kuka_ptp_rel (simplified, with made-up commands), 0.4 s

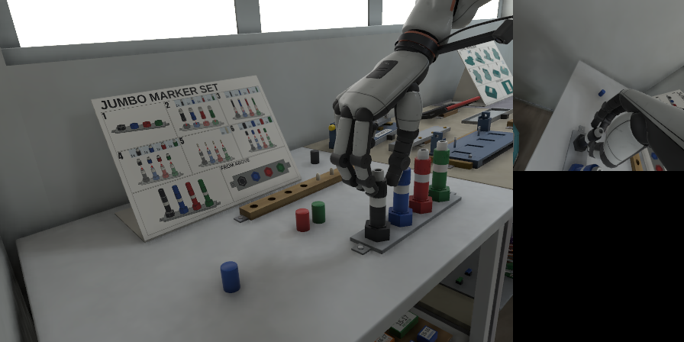R joints -5 -5 115 17 81 -118, 458 173 960, 1 0 -100, 7 100 0, 29, tips 21 42 177, 34 91 178, 9 91 177, -14 57 94, -30 56 85. Torso joints 376. Base. Camera 60 553 1167, 87 -37 -32, -42 -90 -10

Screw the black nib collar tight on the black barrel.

PTP_REL {A1 -0.07, A2 0.33, A3 -0.33, A4 -0.28, A5 0.33, A6 -0.09}
GRIP(22.3)
SET_thumb({thumb_x -0.1, thumb_y 5.2, thumb_z 0.0})
SET_index({index_x 0.0, index_y -3.7, index_z 0.0})
SET_middle({middle_x 0.0, middle_y -4.1, middle_z 0.0})
